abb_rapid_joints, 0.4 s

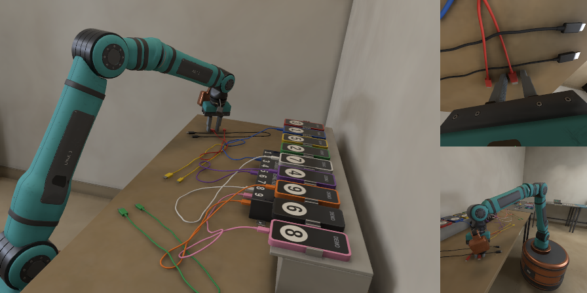R joints -47 21 87 11 67 -64, 585 626 15, -6 20 -98, -96 -29 0, 29. Camera 495 -807 513, 8 92 -37, 99 -5 10
MoveAbsJ [-47.3,20.7,86.9,11.1,66.6,-63.8], vmax, fine, tool0;
g_MoveTo 28.8;

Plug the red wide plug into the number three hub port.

MoveAbsJ [-47.4,20.3,86.3,10.8,67.1,-63.0], vmax, fine, tool0;
g_MoveTo 0.0;
